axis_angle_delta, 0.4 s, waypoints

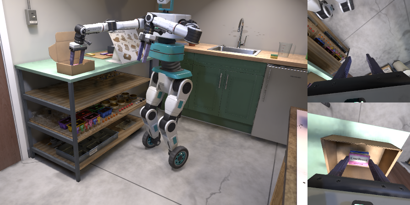R 659 -283 901, 10 -22 -97, 92 40 0, 79. L 403 178 1002, 24 -3 -97, 11 99 0, 60. Base. Camera 1283 1402 1307, -59 -72 -37, -79 62 5

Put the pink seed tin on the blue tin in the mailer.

right position: 0.0 0.0 -1.7; rotation: 0.52 -0.66 -0.54 0.2; gripper: 9.8
left position: 0.0 0.0 0.0
base: 0.0 0.0 0.0
